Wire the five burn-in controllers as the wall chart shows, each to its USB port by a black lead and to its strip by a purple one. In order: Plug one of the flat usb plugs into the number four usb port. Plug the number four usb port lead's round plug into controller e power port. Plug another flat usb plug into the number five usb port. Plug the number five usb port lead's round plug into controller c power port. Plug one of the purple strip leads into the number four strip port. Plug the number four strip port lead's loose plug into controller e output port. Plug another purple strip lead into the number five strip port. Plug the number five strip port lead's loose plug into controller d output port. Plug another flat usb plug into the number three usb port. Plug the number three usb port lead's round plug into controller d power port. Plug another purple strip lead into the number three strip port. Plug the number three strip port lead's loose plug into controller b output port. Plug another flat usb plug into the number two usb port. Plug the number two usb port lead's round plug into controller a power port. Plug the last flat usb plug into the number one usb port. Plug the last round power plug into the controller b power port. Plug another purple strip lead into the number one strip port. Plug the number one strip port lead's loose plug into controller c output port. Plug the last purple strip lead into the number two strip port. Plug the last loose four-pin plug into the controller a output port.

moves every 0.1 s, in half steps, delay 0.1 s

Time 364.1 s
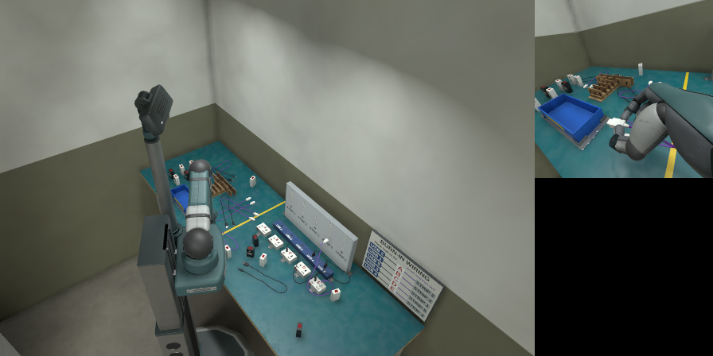C540 R419872610443565549566501575005t519531608i518556611m506545563e432752561

R537400486490508500500t501523484i506474479
R546402481490510500500t501525482i507473476
R548402478488512500500t502527480i508471473
R549402476486512500500
R549404476486512500500
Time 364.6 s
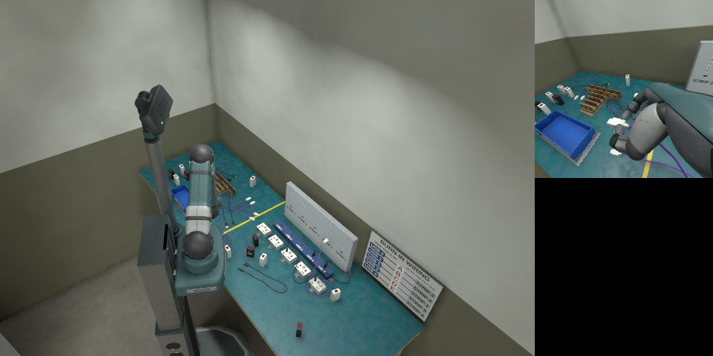C540 R431846605447570547572509569005t520531608i518557611m506545563e439723544

R549404476486512500500
R545402475486510500500
R540398478486510500500
R532396481486508500500
R520394487486504500500
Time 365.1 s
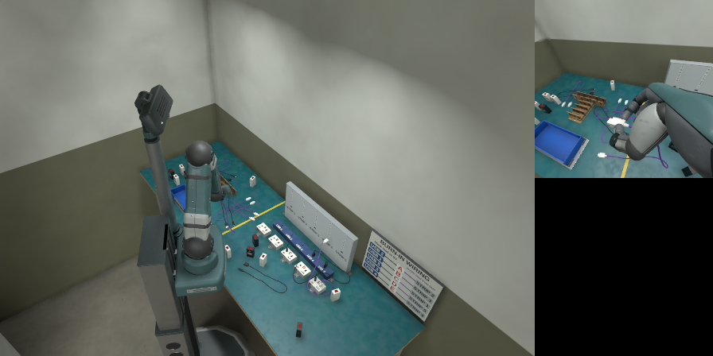C540 R442821599450575543578517560004t520532609i518557611m506545563e442701514

R511390492486502502500
R505386497486502502500
R502386498486500502500
R500386500486498502500
R498386500486498502500
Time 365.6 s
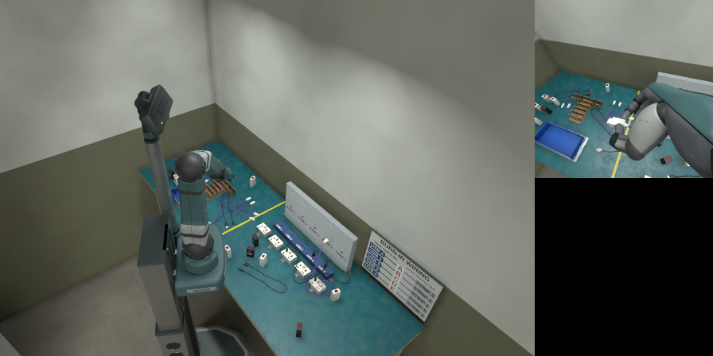C540 R443792597450579535579525556004t520532608i518557611m506545563e439695487

R498386500486500502500
R498390500488500502500
R498396500490500500500
R498404500492498501500
R500412500
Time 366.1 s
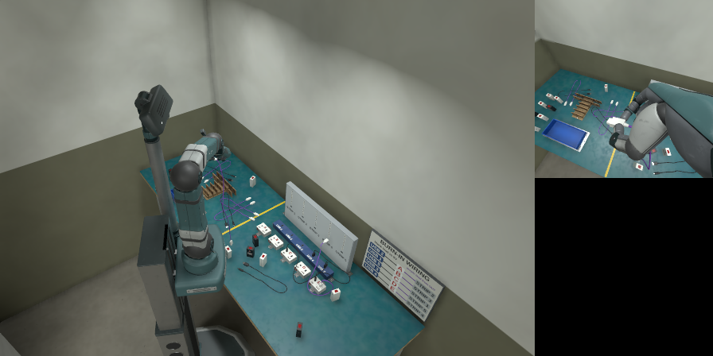C540 R443767596449582527578531554004t520532608i518557611m506545563e438695478

R502422500498500500500
R506430501498502500500t500524481i508471474
R522442500500506500500t499521484i507473478m500500498
R543456499500512500500t498517488i505476482
R570472495502518500500t498513490i505480485m500501498
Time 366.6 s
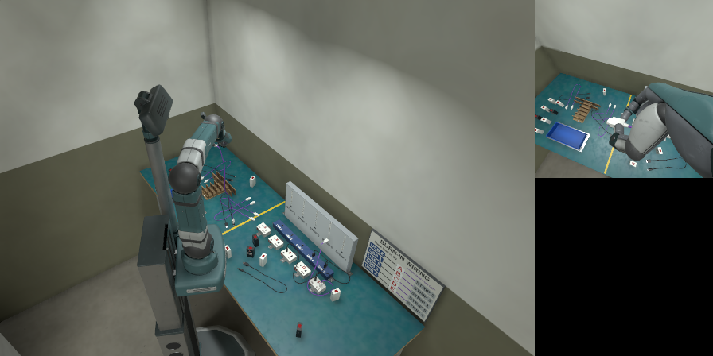C540 R448747596450582528581532550004t520532609i518557611m506545562e437695476

R591486489502522498500t497512491i504481487
R604494483502526498500t497513490i504480485m500500501
R611500478502528498500t498516489i505477483
R612502470502528498500t499519487i505475481
R613502464503528496500t500522485i506473478
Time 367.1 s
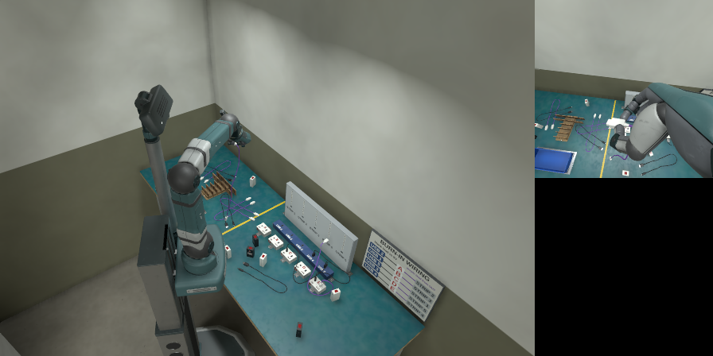C540 R473745592458581540590531531005t519531608i519557611m506546562e436695476

R612500458505528497500t501524483i507472475
R611500454503528496500t501526480i507470471
R608502447503528496500t502526480
R605502442503528496500
R602500436503528496500
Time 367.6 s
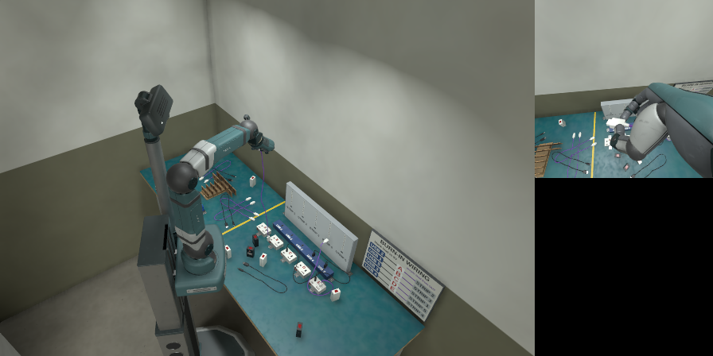C540 R500745581471581552595528509005t519532608i518557611m506546562e435695476

R599500429503528496500
R596502425502528498500
R592502422500528498500
R589500417501528496500
R585500413503528496500
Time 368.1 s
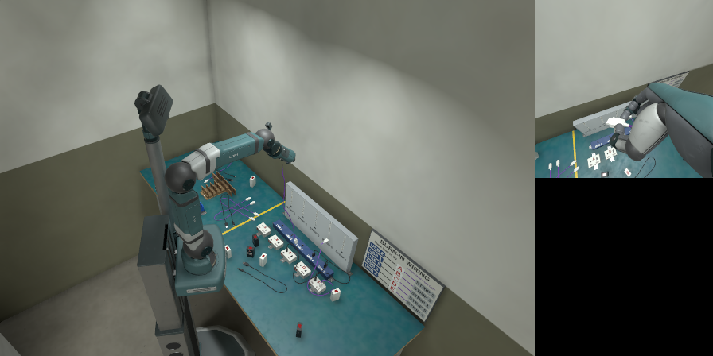C540 R523745563486580558595527486004t520532608i518557611m506546562e434695477

R578502408501528496500
R575502405501528496500
R571500402501528496500
R565500399501528496500
R560500394501528496500
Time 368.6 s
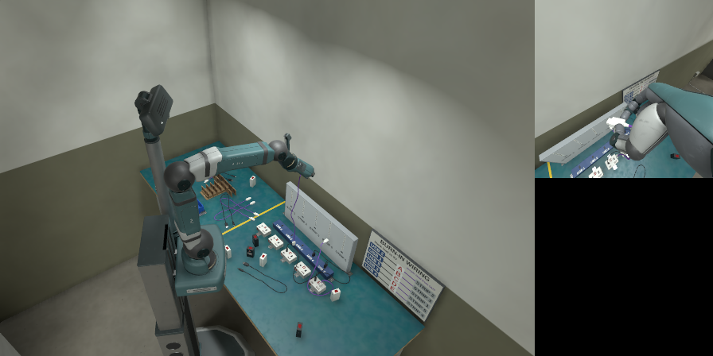C540 R542745540503579561590525463004t520532608i518557611m506546562e433695478

R554500391501528496500
R549500390501528496500
R545502388499526496500
R537502385499526496500
R531502384499528496500
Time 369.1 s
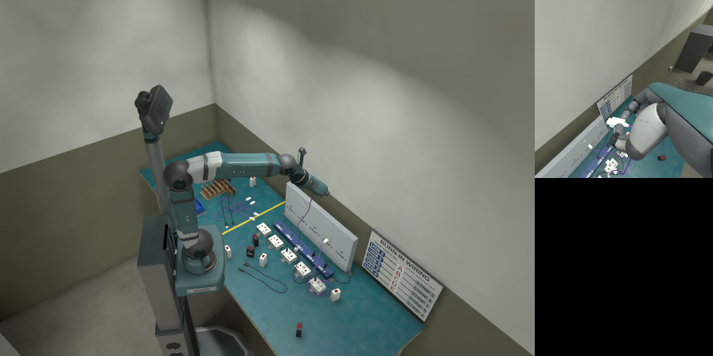C540 R554745513520578559579523443004t520532608i518557611m506546562e432695480

R526500383501528496500
R522500382499528496500
R516500381499528496500
R510500380499528496500
R504500379498528498500
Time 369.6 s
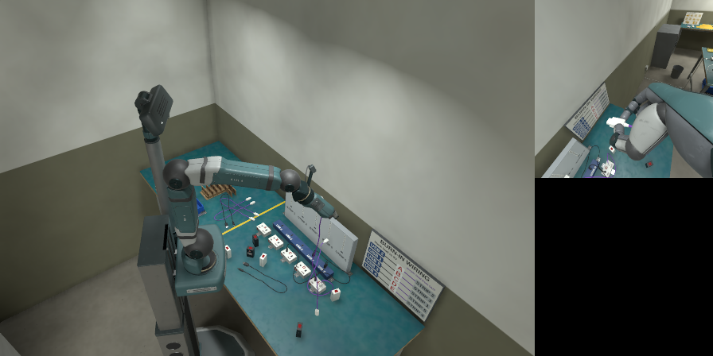C540 R559745485536577552563521426004t520532608i518557611m506546562e431695481

R500500380498526498500
R493502381499526496500
R487502380499528496500
R479500381498528498500
R475500382496526497500
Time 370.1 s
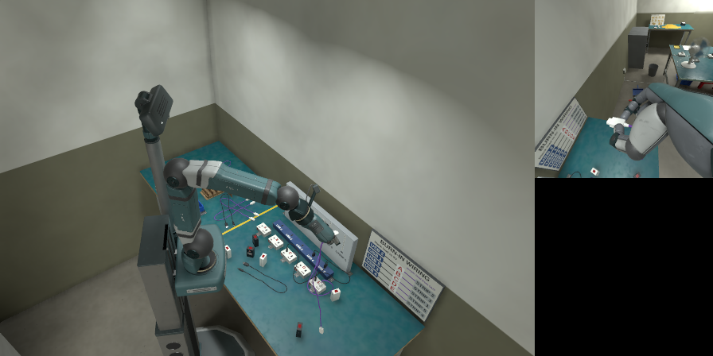C540 R558745459548576543546520414004t520532608i518557611m506546562e432695483

R471500384496526497500
R464500385498528498500
R458502388498528498500
R454502389496528497500
R447500392496526497500
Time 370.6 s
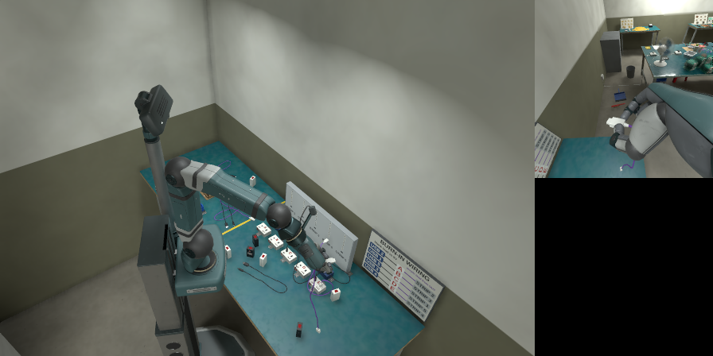C540 R549744428559575528523518404004t520532608i518557611m506546562e432695484

R442500395496526497500
R438500398496528497500
R433502400496528497500
R429502403496526497500t499525481
R426500409496526499500
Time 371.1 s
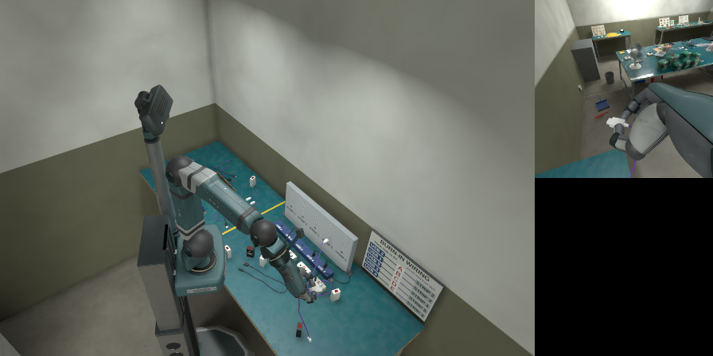C540 R534744402566574512500515401004t520532608i518557611m506546562e433695486

R428500419496524499500
R438500433498520500500
R460502459498512500500
R481502483
Rt500524482i507470472
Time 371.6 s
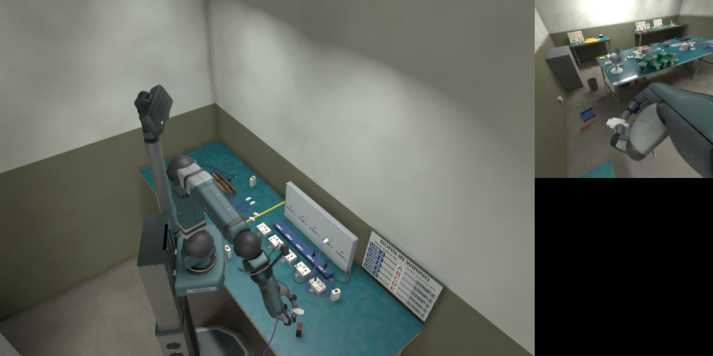C540 R523744389567574501487514402004t519532608i518557611m506546562e434695487

R496500497500502500500t499520485i506472476m500500499
Rt499516488i505475480m500500498
Rt498512491i504479484
Rt498511492i504480485m501500500
Rm500500501
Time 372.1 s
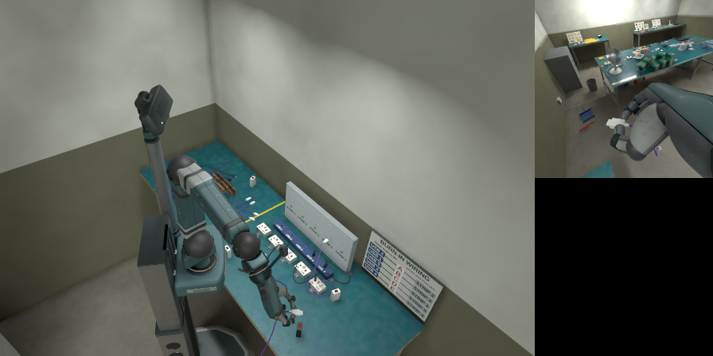C540 R522744389567574501486514402005t518532608i519557611m506546560e434695487

hold
R493500493500502500500
R484500485500504500500
R486500488500504500500
hold
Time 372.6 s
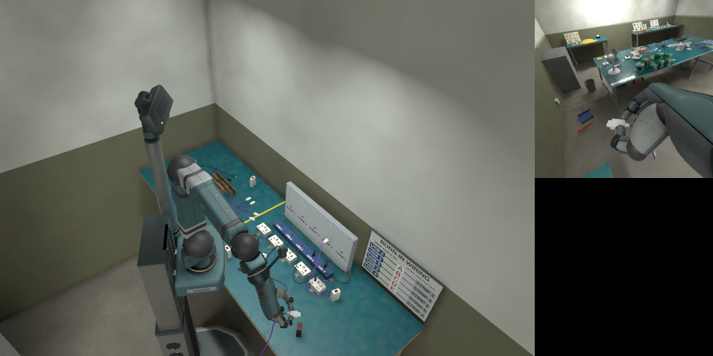C540 R520744387567574499484514402005t517531608i518557611m506546561e434695487

hold
hold
Rm500499501
B499500503
B496500510
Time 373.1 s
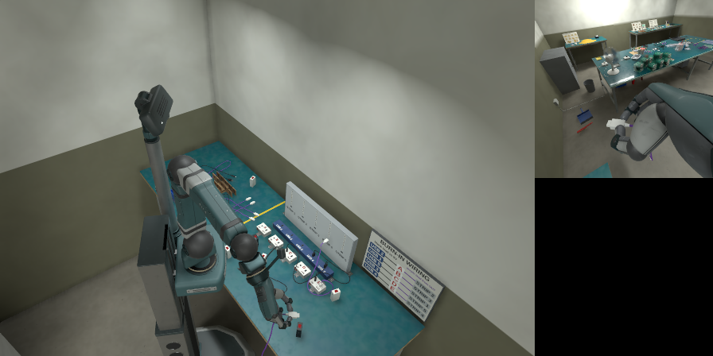C540 R520745387567574499484514402005t517531608i518557611m506545562e434695487

B493500520
B489500529
B486500538
R500498500 B483499547
R500498502 B480499555
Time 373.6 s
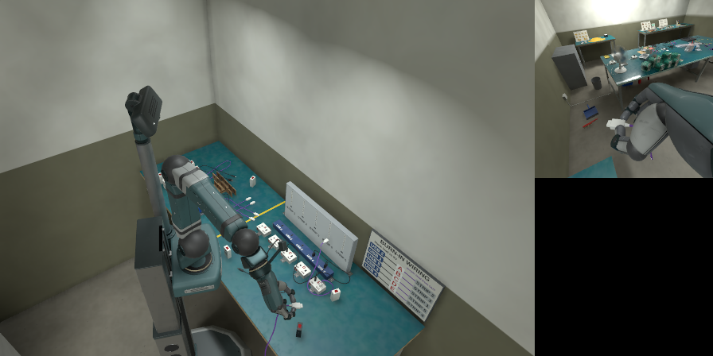C540 R524744397567574507495514401005t517531608i518557611m506545562e427695487

B477499561
B474498567
B472498574
R500500500t500511493 B471498577
B470498579
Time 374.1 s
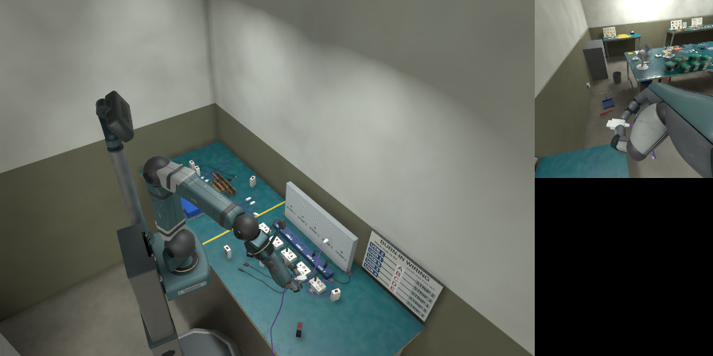C540 R528744422563574524520514403005t517531608i518557611m506545562e412695484

B469498582
B469497584
B468497585
B468497583
B469498580
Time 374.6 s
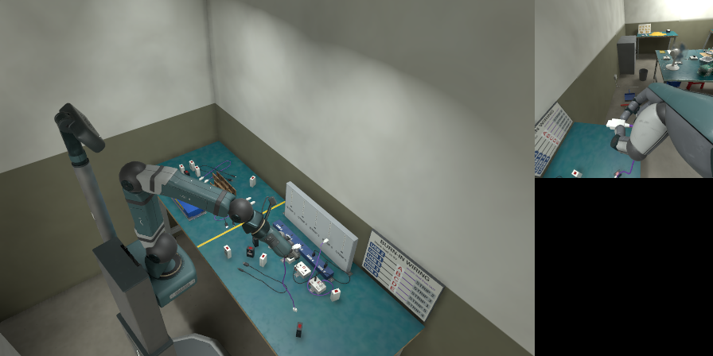C540 R524744452553574542549514414005t517531608i518557611m506545562e395695475

B471498577
B472498574
B474498570
B476498564
B479498556
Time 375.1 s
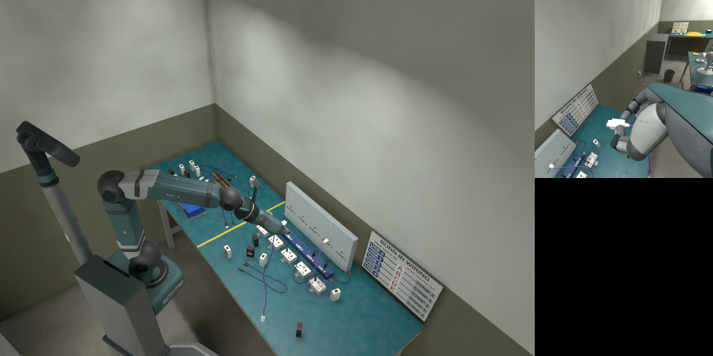C540 R514744475540574554570514430005t517531608i518557611m506545562e383695464

Rt501511493 B482499548
R502500500 B485499539
B488499532
B491499524
B495499515
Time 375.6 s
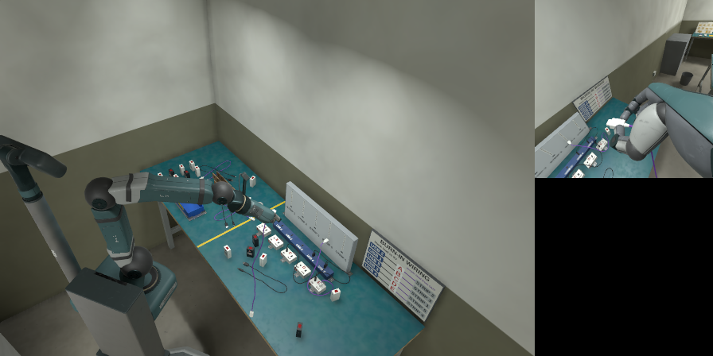C540 R507744486532574559579514440005t519531608i518556611m506545562e378695457

R502502500
B508499507
B521500514
B535500525
R502502511 B546501533
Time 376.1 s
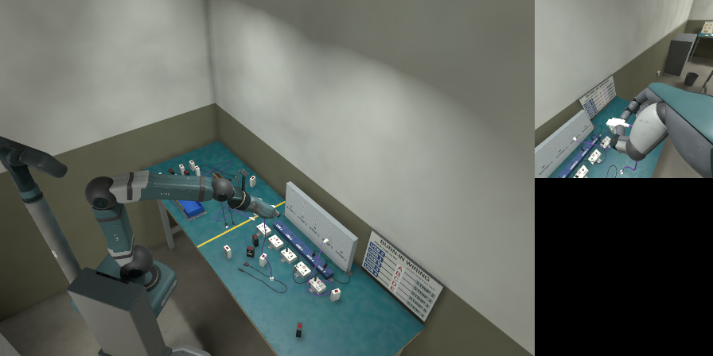C540 R507744497530574561581514443005t519531608i518556611m506545562e380695464

R501500506 B555502539
B561502544
B565503545
B566503545
B564503543
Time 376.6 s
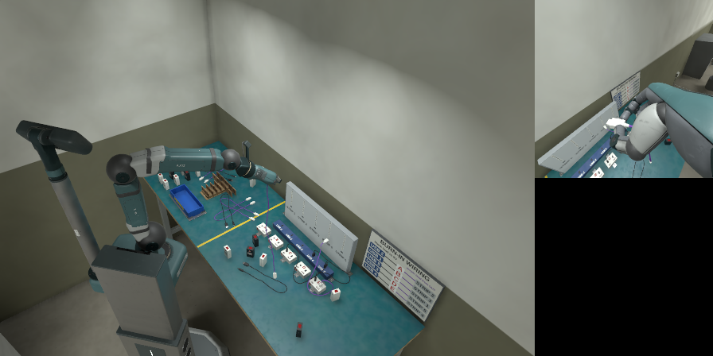C540 R507744546521574564588514456005t519531608i518556611m506545562e386695494

B558502539
B550502534
B541502527
B529501519
B515501508
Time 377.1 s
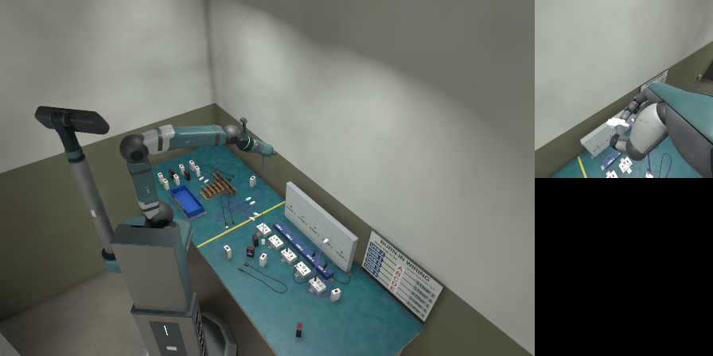C540 R501745584513574566593514466005t519531608i518556611m506545562e387695518

B506501498
R499498492 B506501486
B512500473
R501502506 B519500461
B525500450
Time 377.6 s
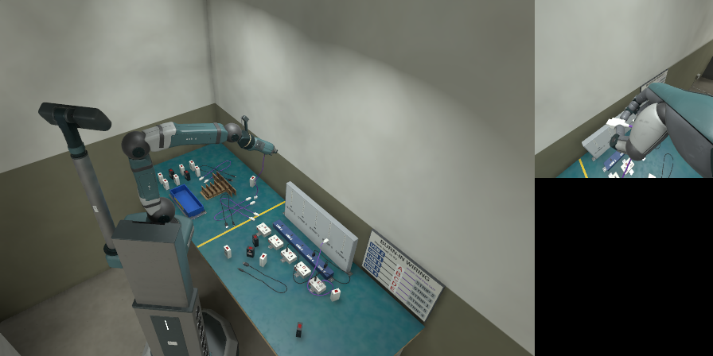C540 R506744582517574565591514460005t519531608i518556611m506545562e388695524

R502500498 B531499440
B535498431
R502500500500500500500 B538498425
B540498422
R502500498 B541497420
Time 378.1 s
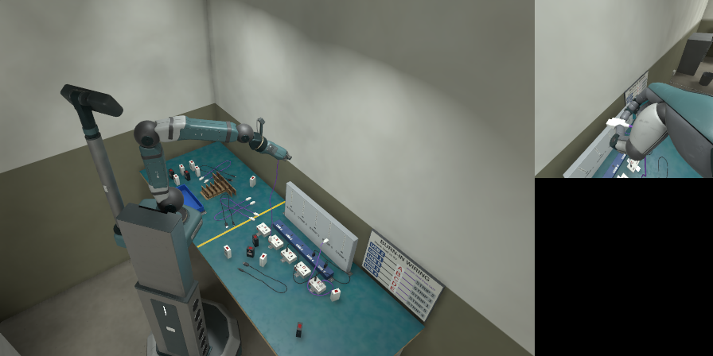C540 R524744570533574559578514439005t519531608i518556611m506545562e395695543

B541497418
B540497421
B538497427
B535498433
B530498443
